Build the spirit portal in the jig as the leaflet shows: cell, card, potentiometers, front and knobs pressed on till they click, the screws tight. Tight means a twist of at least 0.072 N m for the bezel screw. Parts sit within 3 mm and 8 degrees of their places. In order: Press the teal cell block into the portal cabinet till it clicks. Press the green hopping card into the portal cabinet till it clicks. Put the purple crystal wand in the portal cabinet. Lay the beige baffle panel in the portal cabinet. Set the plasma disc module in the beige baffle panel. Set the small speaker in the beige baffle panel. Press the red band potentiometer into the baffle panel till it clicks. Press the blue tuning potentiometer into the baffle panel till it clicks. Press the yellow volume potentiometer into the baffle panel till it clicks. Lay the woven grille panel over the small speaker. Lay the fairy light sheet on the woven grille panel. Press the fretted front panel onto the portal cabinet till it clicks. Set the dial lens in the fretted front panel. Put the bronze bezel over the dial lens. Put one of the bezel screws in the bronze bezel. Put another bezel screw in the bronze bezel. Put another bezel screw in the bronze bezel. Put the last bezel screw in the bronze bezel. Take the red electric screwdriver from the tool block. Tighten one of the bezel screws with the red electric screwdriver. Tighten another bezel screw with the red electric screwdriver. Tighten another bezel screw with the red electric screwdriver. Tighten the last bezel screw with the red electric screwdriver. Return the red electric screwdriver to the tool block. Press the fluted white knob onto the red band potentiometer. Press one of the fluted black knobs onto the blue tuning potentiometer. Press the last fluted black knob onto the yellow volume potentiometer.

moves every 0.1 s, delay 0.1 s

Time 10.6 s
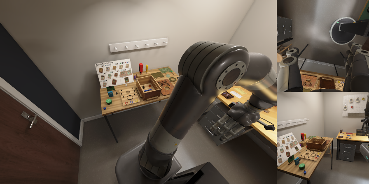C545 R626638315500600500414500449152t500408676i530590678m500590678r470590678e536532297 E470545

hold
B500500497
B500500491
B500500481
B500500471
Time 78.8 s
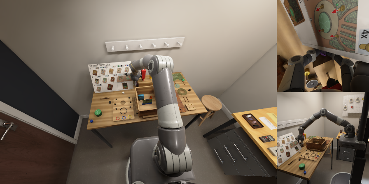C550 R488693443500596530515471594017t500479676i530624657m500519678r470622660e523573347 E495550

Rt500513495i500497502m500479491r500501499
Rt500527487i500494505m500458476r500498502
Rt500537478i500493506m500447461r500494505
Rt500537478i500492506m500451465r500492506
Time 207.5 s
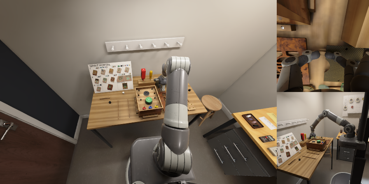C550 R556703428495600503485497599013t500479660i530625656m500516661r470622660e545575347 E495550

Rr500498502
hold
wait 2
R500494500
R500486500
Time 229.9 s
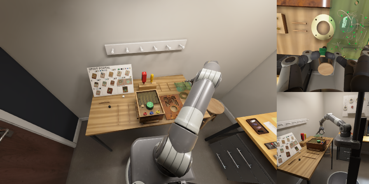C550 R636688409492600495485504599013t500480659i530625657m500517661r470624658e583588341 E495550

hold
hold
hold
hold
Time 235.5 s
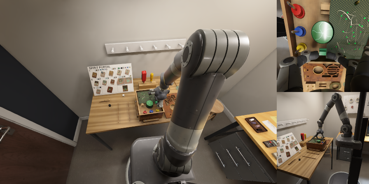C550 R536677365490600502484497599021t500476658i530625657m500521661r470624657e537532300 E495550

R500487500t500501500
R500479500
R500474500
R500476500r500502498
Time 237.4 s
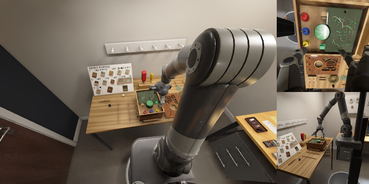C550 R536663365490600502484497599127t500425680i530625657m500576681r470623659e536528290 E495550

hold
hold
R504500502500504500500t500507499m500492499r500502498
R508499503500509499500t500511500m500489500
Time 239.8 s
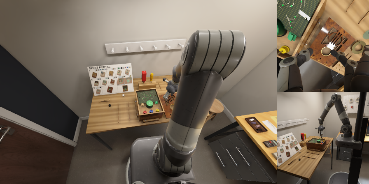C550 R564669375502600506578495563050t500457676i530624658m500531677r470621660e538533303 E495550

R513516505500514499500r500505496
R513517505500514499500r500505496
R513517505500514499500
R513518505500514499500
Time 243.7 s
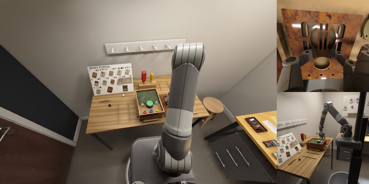C550 R578700380506600501599494515035t500467675i530620661m500526676r470619662e542552330 E495550

R500502500t500506500i500493505m500496500r500492506
R501503500t500504500i500497502m500498500
R501504500t500503500i500500499m500499501r500501499
R501505500t500502500i500505497m500500501r500504497
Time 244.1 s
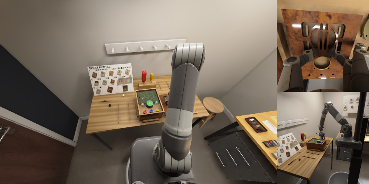C550 R578700381506600501599494515036t500467675i530607671m500526676r470609670e542552330 E495550

Rt500501500i500508494m500501501r500506496
R501506500i500510493m500502501r500508494
Ri500509493r500508494
Ri500509493m500502501r500506495
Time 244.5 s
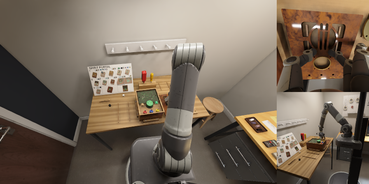C550 R578700381506600501599494515037t500467675i530612668m500528677r470614666e542552330 E495550

Rt500500501
Ri500507495m500501501r500503497
Rt500505499m500492498r500500499
Rt500507498m500490498r500498501
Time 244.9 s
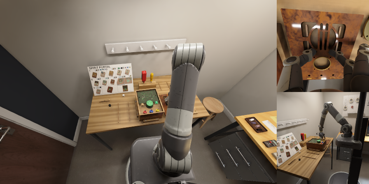C550 R578701380506600501599494515041t500465676i530618663m500530677r470619662e542552330 E495550

Rt500509498i500500499m500489498
Rt500509498i500497502m500488497r500498502
Rt500510498i500496503m500487497r500498502
Rt500511497i500497503m500486496
hold
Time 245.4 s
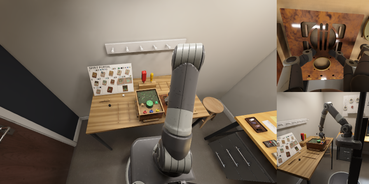C550 R578701380506600501599494515040t500466676i530617663m500529677r470616664e542552331 E495550

Ri500510492m500485496r500511491
hold
hold
hold
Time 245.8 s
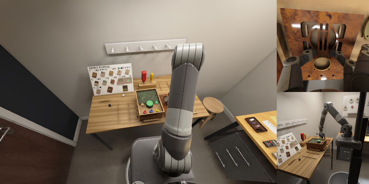C550 R578701380506600501599494515040t500466676i530623659m500529677r470623658e542552331 E495550

hold
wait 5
R501493500
R501483500
R500472500
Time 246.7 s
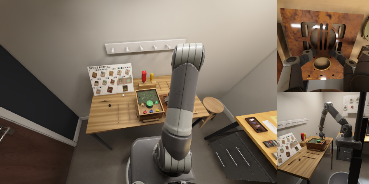C550 R578700380506600501599494515039t500466676i530625657m500528677r470626656e542552330 E495550

R500465500
R499457501
R496451502499499501500
R486449501498500501500
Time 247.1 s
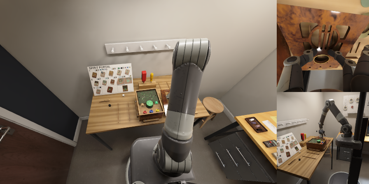C550 R578685380506600501599494515027t500471674i530625657m500522676r470626656e539544321 E495550

R473453500497500500500
R459463498
R448474496498500500500
R443483494497500501500
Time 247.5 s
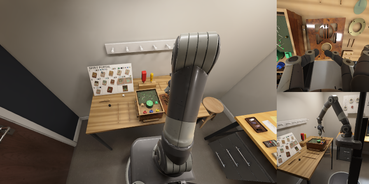C550 R567665380505600499599495515015t500476673i530625657m500515673r470626656e532536309 E495550

R441489493
R442494493
R444497493498500500500
R449499494
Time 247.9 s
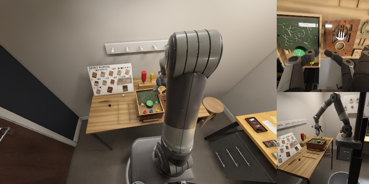C550 R542659377505600497599495515015t500476673i530625657m500515673r470626656e526532300 E495550

R457502496
R466506496
R474510496499499501500
R485512498
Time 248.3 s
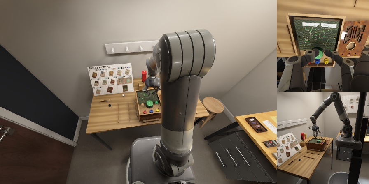C550 R522660375506600496599495515015t500476673i530625657m500515673r470626656e520532299 E495550

R494511500
R498507500
hold
hold
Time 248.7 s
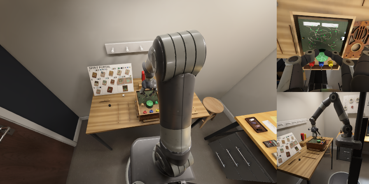C550 R518665374505600495599496516015t500476673i530625657m500515673r470626656e518533301 E495550

hold
hold
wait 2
R509497501t500487503i500499500m500520505r500498501
R518495502t500484503m500523505
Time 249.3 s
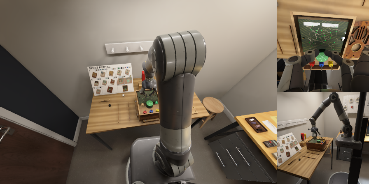C550 R518665374505600495599496516015t500476673i530625657m500515673r470626656e518533301 E495550

R527493503501499500500i500501499r500499501
R533493504501498500500i500503497
R541495506501498500500i500503497
R549499507502498500500i500505496
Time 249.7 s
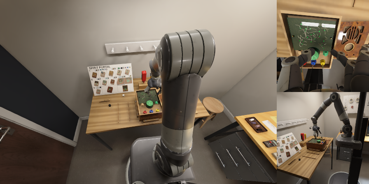C550 R531662376505600496598496518052t500461676i530621660m500537678r470625656e522533300 E495550

R553507507502498501500
R553515507502498500500i500505496
R549524507501498500500i500503497
R543531506501498500500i500501499
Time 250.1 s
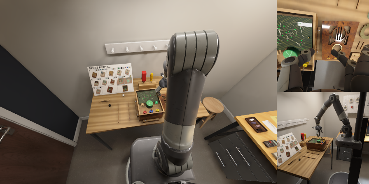C550 R554666379504600499598496521053t500461676i530624658m500537678r470625657e528534305 E495550

R539534505502498500500
R535535504502498500500
R528533503
R521531503501499499500
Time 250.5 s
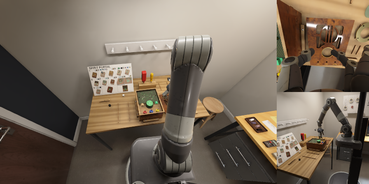C550 R570681381503600500597497524053t500461676i530625657m500537678r470625657e536541318 E495550

R515527503
R510522501
R505517500501500500500
R502512500
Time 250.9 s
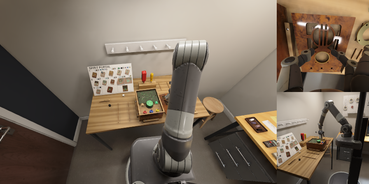C550 R577692382504600500597496525053t500461676i530625657m500537678r470625657e541548326 E495550

R500506500
hold
hold
hold
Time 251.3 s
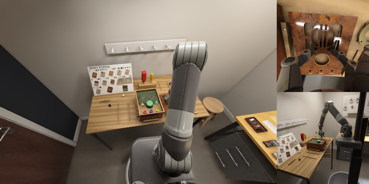C550 R577695383504600501597496525053t500461676i530625657m500537678r470625657e542550328 E495550

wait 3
R500506499
R501511499
R501513500
R501510501
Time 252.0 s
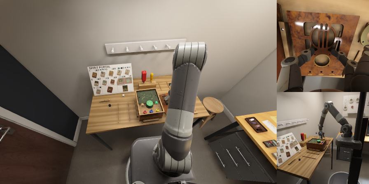C550 R577697382504600501597496525053t500461676i530625657m500537678r470625657e542551329 E495550

R500506500
hold
hold
hold
hold
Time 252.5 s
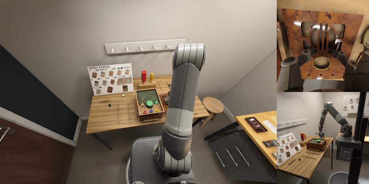C550 R577700382504600501597496525053t500461676i530625657m500537678r470625657e543553331 E495550

hold
Rt500499500
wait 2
Rt500503500m500494499
R501500500t500516496i500496503m500476493r500497502
R502501500t500530490i500493506m500456482r500494505
R503501501t500536486i500493506m500452476r500492506
R502503501t500497501i500503497m500509503r500503497
